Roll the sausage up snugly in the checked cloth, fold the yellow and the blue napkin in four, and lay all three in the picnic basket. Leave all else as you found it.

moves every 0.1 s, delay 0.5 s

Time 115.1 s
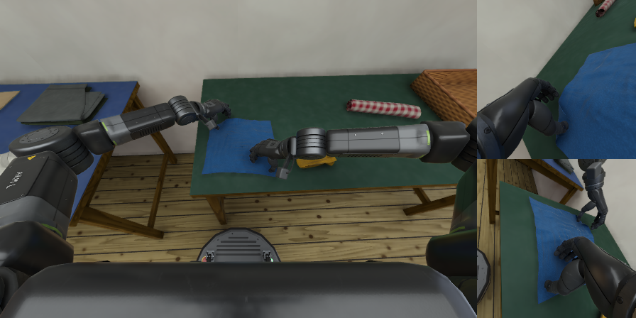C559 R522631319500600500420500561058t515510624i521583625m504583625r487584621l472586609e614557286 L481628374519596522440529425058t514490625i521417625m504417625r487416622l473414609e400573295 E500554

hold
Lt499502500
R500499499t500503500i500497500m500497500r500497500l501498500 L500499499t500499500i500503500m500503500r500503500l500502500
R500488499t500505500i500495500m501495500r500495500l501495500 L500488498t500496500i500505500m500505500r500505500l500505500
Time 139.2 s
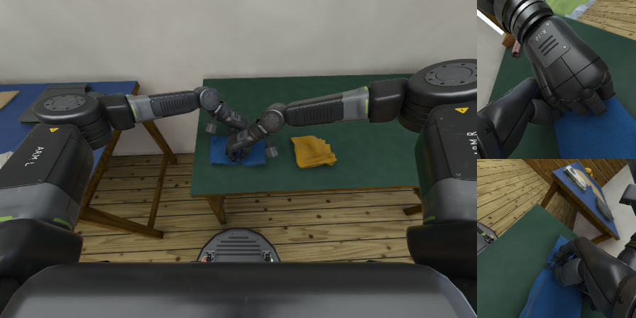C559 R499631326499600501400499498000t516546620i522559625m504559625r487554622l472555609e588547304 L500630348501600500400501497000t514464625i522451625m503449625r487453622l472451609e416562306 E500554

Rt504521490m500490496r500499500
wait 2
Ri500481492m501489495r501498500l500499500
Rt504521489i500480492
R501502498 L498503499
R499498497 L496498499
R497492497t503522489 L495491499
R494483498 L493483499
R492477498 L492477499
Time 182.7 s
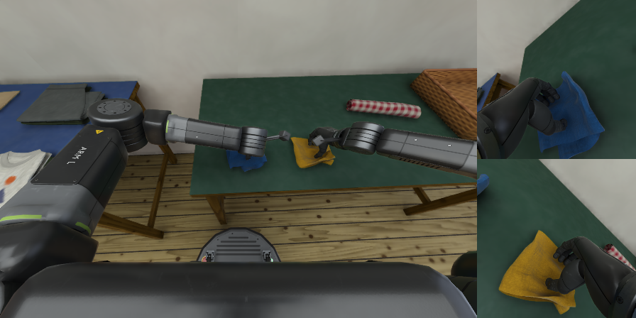C559 R574630337500600500494500600044t514515625i521575625m504573625r488572622l473577610e630553262 L506630335500600501522501402044t514484624i521425625m504426625r488429622l472424609e434568309 E500554

Rt500506500i500495500m500496501r500495500l500496500 Lt500495500i500505500m500504500r500506500l500505500
Rt500507500i500494500m500496501r500495500l500495500 Lt500494500i500505500m500505500r500506500l500505500
Rt500507500i500494500m500495500r500495500l500495500 Lt500494500i500505500m500505500r500506500l500506500
Rt500508499i500494500m500495500r500495500l500495500 L499504500t500494500i500506500m500504500r500506499l500506500
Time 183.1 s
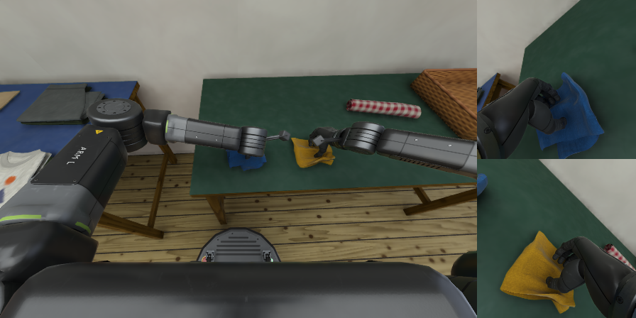C559 R574630337500600501494500600036t515519625i521571625m504569625r488565622l473573610e630553262 L506630335500600501522501402036t515481624i521430625m504431625r488436622l472430609e433568309 E500554

Rt500508499i500494499m500495500r500495500l500494500 Lt500493500i500506500m500504500r500506499l500506500
Rt500508499i500494499m500496500r500495500l500494500 Lt501493500i500506500m500504501r500506500l500506500
Ri500494500m500496501r500495500l500494500 Lt501492500i500506500m500504501r500505500l500506500
Rt501502500m500496500r500495500l500494500 L498504499t501491499i500507499m500505500r500504500l500506500
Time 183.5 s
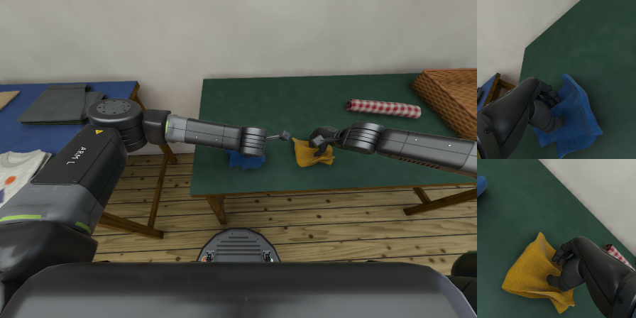C559 R574630337500600501494499600026t515523625i521565626m504564625r488559622l472567610e630553262 L506630335500600501522501402026t515477625i521435626m504437625r488444622l472437610e433568309 E500554

R500504498i500494500m500495500r500494500l500494500 Lt501491499i500508499m500506499l500506500
Ri500493500m500495500l500494500 Lt500491499i500507499m500506499
Ri500492499m500495500l500494499 Lt500496499i500507499m500505500
Ri500491498m500494500l501494499 Li500501499m500505500
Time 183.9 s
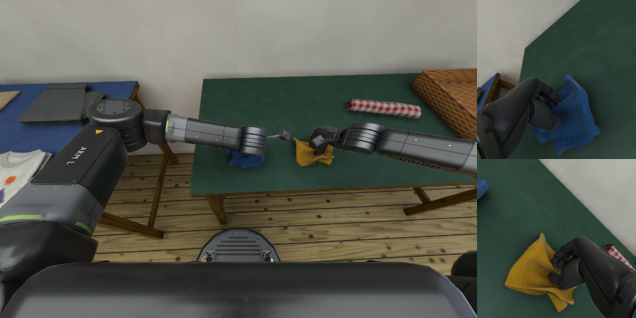C559 R574630337500600501494499600016t514528625i521559626m504558625r488552622l472559610e630553262 L506630335500600501522501403015t515472625i521441626m504442626r487451622l472446610e434568309 E500554

Rt501511498m500498499 Lm500505500
Rt502524493i499488495m501495497 Lt500495499i500502499m500500499
Rt503536486i498483492m501492495 Lt501482495i499509498m500502498
Rt504536484i498481491m501490496 Lt503471489i499515494m501505496
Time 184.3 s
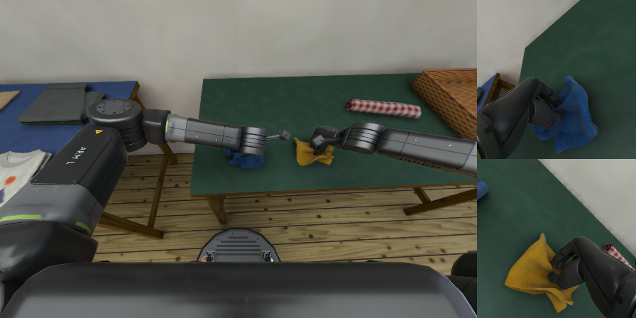C559 R574630337500600501494499600013t515527625i521554627m504555626r488548622l472553610e630553262 L506630335500600500522500402006t515468625i521446626m504447625r487452622l472451610e433568309 E500554

R499504498m500491496 Lt504465484i499518492m501509496
hold
Rt504532485i498479490m500491496
Lt505466484i501519491m500509495
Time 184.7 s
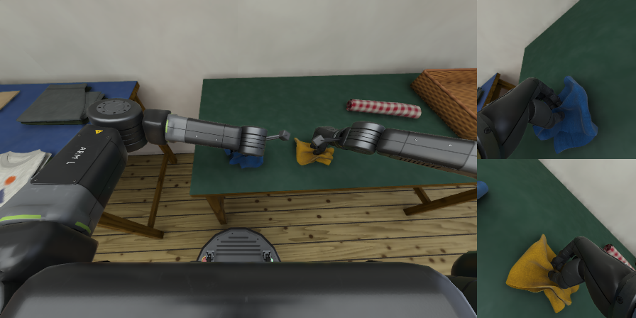C559 R574630337500600501494499600003t515534624i521550625m504553625r488547622l473549609e630553262 L506630335500600500522500402003t515466624i521448625m504449625r487452622l472451610e433568309 E500554

Rm501490496
Rt504533485 Lm500510495
R500504498
hold
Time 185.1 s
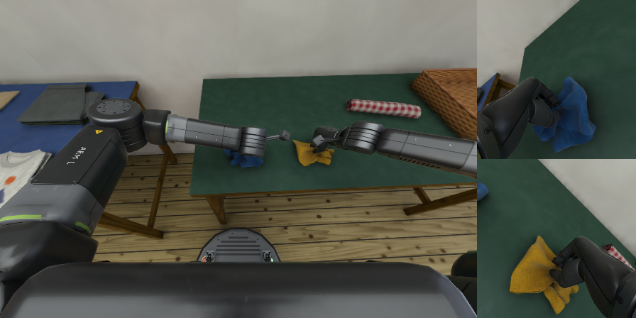C559 R574630337500600501494499600001t515535623i521550626m504552625r488547622l473549609e630553262 L506630335500600501522501402000t514464624i518448625m505449625r487452622l472451610e433568309 E500554

R500503498i497478489m501490495 L498502500i500520491
R500498498 L498497500
R500492498 L499491500
R499483498 L499482500t504465484
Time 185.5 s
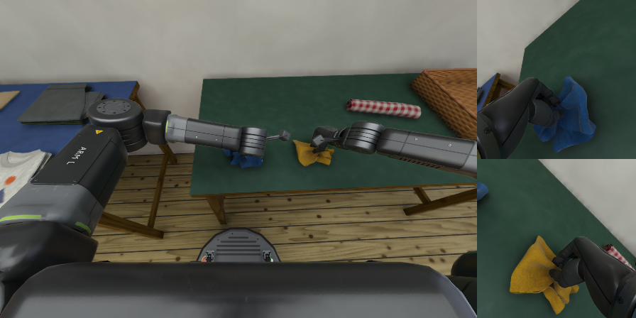C559 R574630337500600501494499600001t515535624i521551626m503551625r488548622l473549609e630553262 L506630335500600501522501402000t515464624i519448625m502450625r487452622l472451610e433568309 E500554

R499476499t504534484m502490495 L499476499t504465483
R499473499 L499474498m503510495
R499474498 L499474499t504465483i498521490e501485502
R499479499 L499479499e501486502
R499484500 L499484499
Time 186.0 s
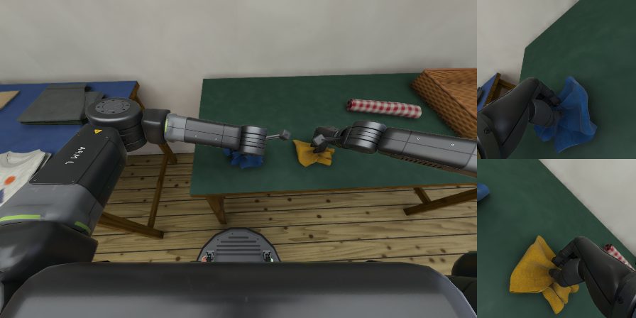C559 R574628336500600500494500600000t516535624i522550626m503551625r488548622l473549609e630552260 L506628334500600500522500403000t515464624i521448626m502450625r487452622l472451610e433566309 E500554

R499492499 L499492499
R499496499
hold
hold
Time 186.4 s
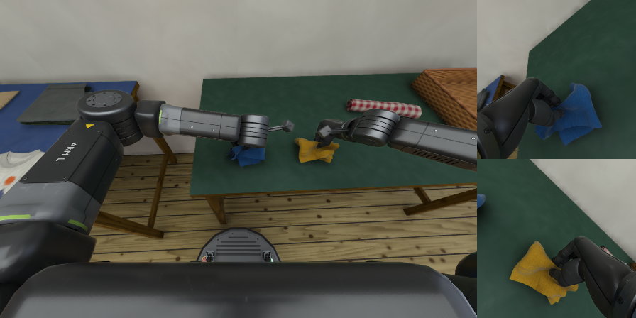C559 R574619336500600500494500600000t516536624i522551626m503551626r488548622l473549609e631549259 L506618335500600500522500403000t516464624i521448626m505449625r487452622l472451610e432561310 E500554

hold
hold
hold
hold
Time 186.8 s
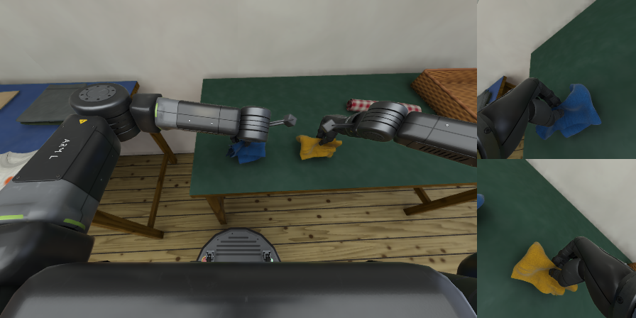C559 R574616336500600500494500600000t516536624i522551626m503551626r488548622l473549609e631549258 L506615335500600500522500402000t516464624i520448626m505449625r487452622l472451610e432560310 E500554

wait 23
R497486500 L498487500
R493474502 L495475503
R480468509500501500500e494487515 L487468510500502500500
R467470516e485484532 L479470517500505500500
R458473522500502500500e479484541 L473473523500507500500
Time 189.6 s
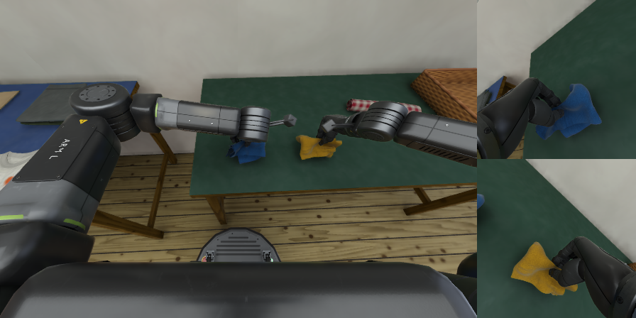C559 R574616336500600500494500600000t516536624i522551626m503551626r488548622l473549609e631549258 L506616335500600500522500402000t516464624i520448626m505449625r487452622l472451610e432560310 E500554

R456477523500502500500e473485543 L471478524500507500500
R455476524501502500500 L472477525500507500500
R456476522501502500500 L473476523500507500500
R456479521 L472479523500507500500
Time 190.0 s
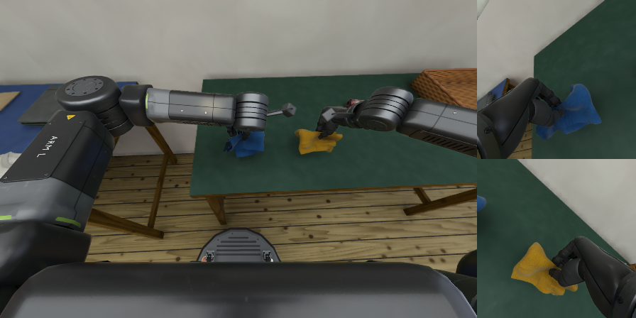C558 R567606340500600500495500600000t516536624i522551626m503551626r488548622l473549609e628545265 L501606339500600500519500402000t516464624i520448626m505449625r487452622l472451610e426554310 E500554

R458478521500502500500 L473478523501507499500
R465482518 L477482519501506500500
R475487512e478492517 L484487512500504500500
R487493505e487494509 L492493506
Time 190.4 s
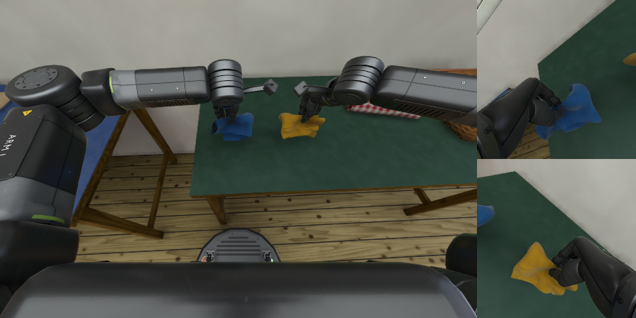C559 R550597349500600500497500600000t516536624i522551626m503551626r488548622l473549609e617539281 L491597348499600500509500400000t516464624i520448626m505449625r487452622l472451610e416549306 E500554

R496496501501500501500
hold
hold
hold
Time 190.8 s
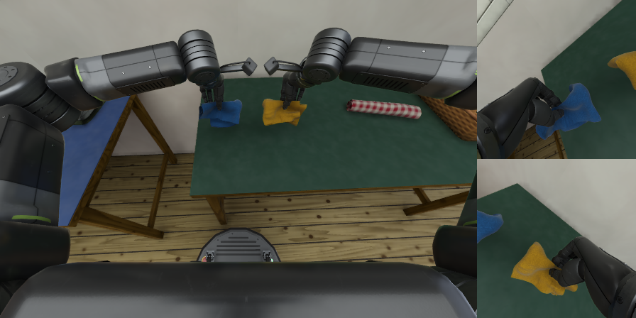C559 R537590357500600500499500600000t516536624i522551626m503551626r488548622l473549609e606535292 L482590356500600500501500400000t516464624i520448626m505449625r487452622l472451610e409547302 E500554

hold
hold
hold
B500498500
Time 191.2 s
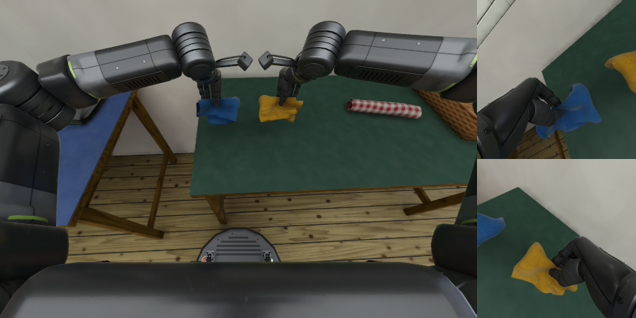C559 R535589357499600500499500600000t516536624i522551626m503551626r488548622l473549609e604534292 L481589357500600500501500400000t516464624i520448626m505449625r487452622l472451610e408546302 E500554

B500494500
B501491500
B501487500
B501483500
B501479500
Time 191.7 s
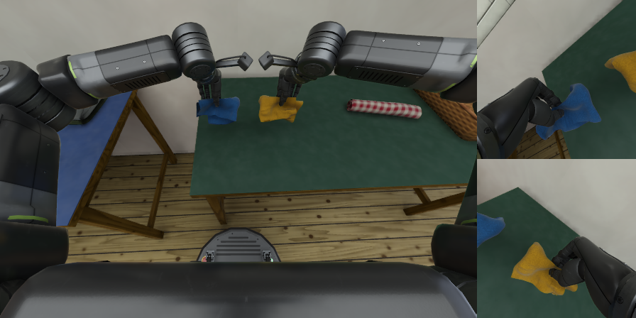C559 R535589357499600500499500600000t516536624i522551626m503551626r488548622l473549609e605534292 L481589357500600500501500400000t516464624i520448626m505449625r487452622l472451610e408546302 E500554

B502476500
B502472500
B502469500
B502466499
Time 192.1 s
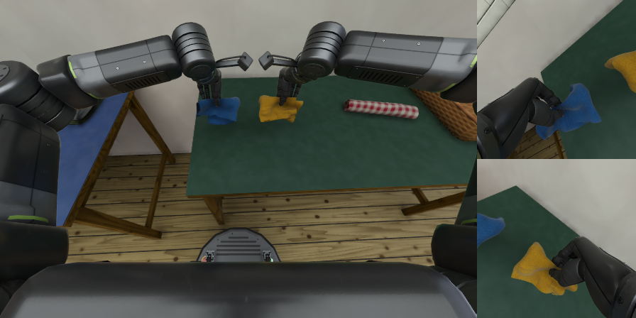C559 R535589357500600500499500600000t516536624i522551626m503551626r488548622l473549609e605534292 L482589357500600500501500400000t516464624i520448626m505449625r487452622l472451610e408546302 E500554

B502463499
B502460500
B503457500
B503453500
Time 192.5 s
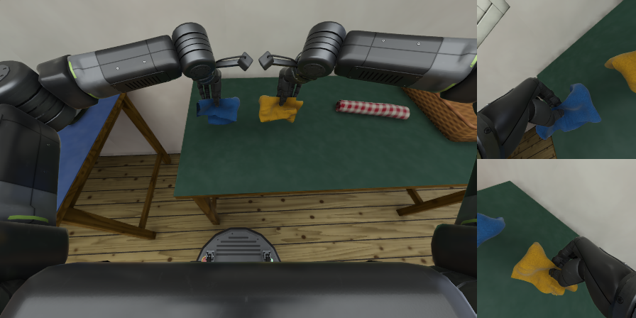C559 R535589357500600500499500600000t516536624i522551626m503551626r488548622l473549609e605534292 L482589357500600500501500400000t516464624i520448626m505449625r487452622l472451610e408546302 E500554

B503450500
B503447500
B504445499
B504443499
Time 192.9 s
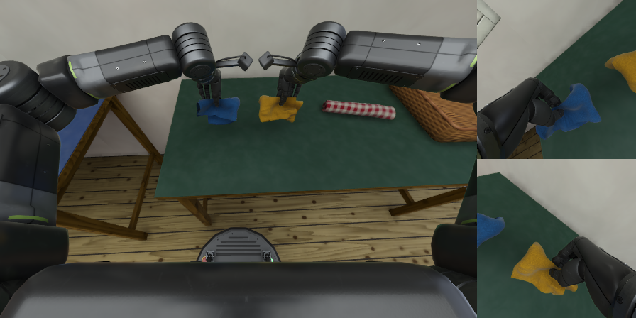C559 R535589357500600500499500600000t516536624i522551626m503551626r488548622l473549609e605534292 L482589357500600500501500400000t516464624i520448626m505449625r487452622l472451610e408546303 E500554

B504441500
B504440500
B504438500
B504436500
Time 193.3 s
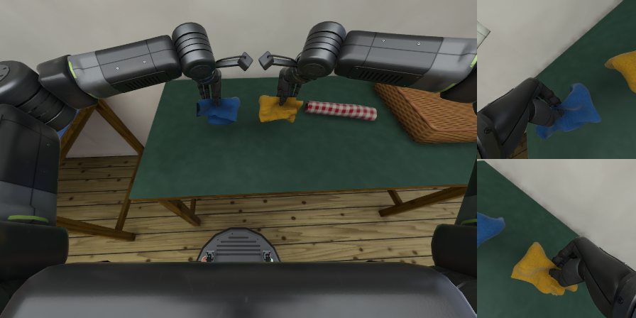C559 R535589357499600500499500600000t516536624i522551626m503551626r488548622l473549609e605534292 L481589357500600500501500400000t516464624i520448626m505449625r487452622l472451610e408546302 E500554

B504435500
B504433499
B504433499
B504430499
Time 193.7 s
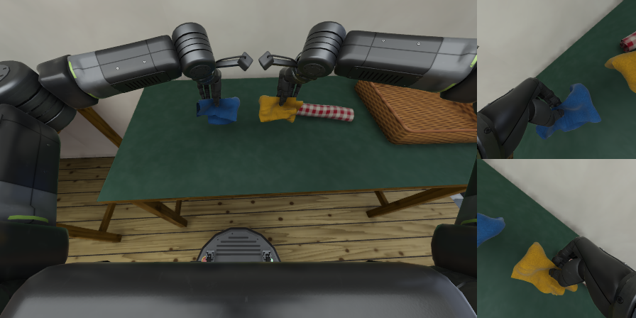C559 R535589357499600500499500600000t516536624i522551626m503551626r488548622l473549609e605534292 L481589357500600500501500400000t516464624i520448626m505449625r487452622l472451610e408546302 E500554

B504431500
B504430500
B504429500
B504431500
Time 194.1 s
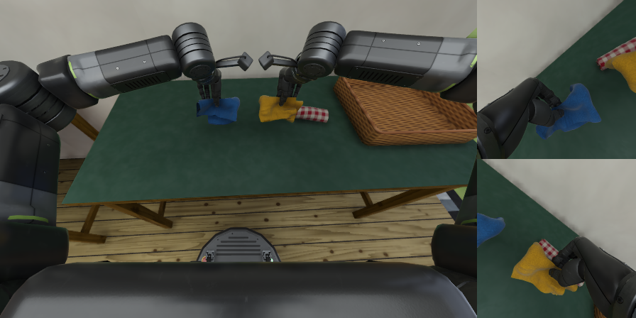C559 R535589357499600500499500600000t516536624i522551626m503551626r488548622l473549609e605534292 L481589357500600500501500400000t516464624i520448626m505449625r487452622l472451610e408546302 E500554

B505430499
B505431499
B505430500
B504433500
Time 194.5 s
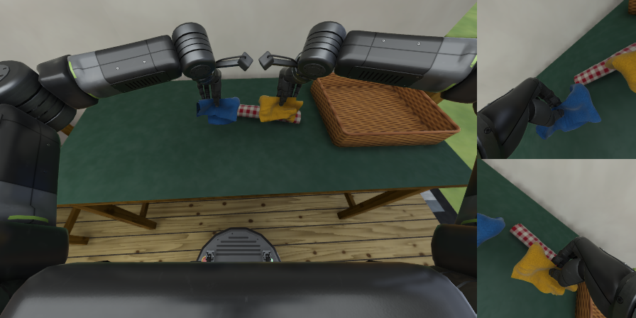C559 R535589357499600500499500600000t516536624i522551626m503551626r488548622l473549609e604534292 L481589357500600500501500400000t516464624i520448626m505449625r487452622l472451610e408546302 E500554

B504434499
B504434499
B504435500
B504437500
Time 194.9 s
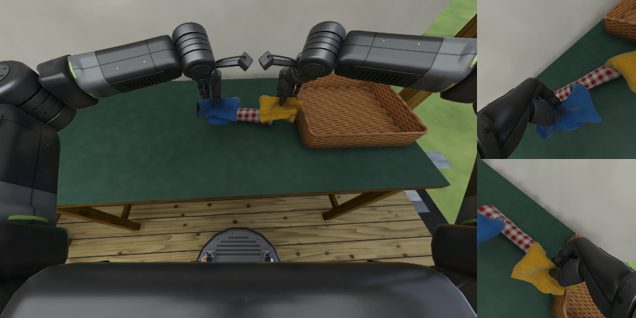C559 R535589357499600500499500600000t516536624i522551626m503551626r488548622l473549609e605534292 L481589357500600500501500400000t516464624i520448626m505449625r487452622l472451610e408546302 E500554

B504439500
B504441500
B503444500
B503445499
